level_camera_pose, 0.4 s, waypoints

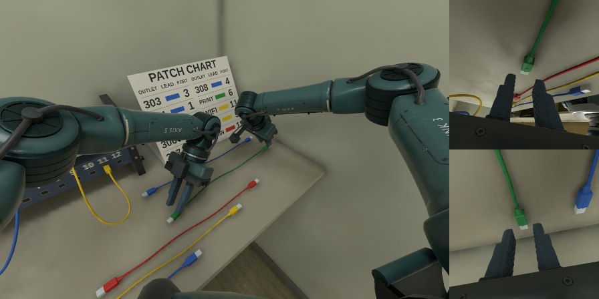R 147 403 545, 40 85 36, -66 0 75, 24. L -123 401 278, -36 76 -54, 83 0 -56, 23. Base. Head -17 39. Camera 445, 0 63 78, 100 0 0
R537601386540585536434500575024 L469600320464576446583500444023 B500500500 E500500

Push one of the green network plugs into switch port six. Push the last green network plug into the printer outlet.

R537608387540584536434500575024 L469607318463576447582500443023
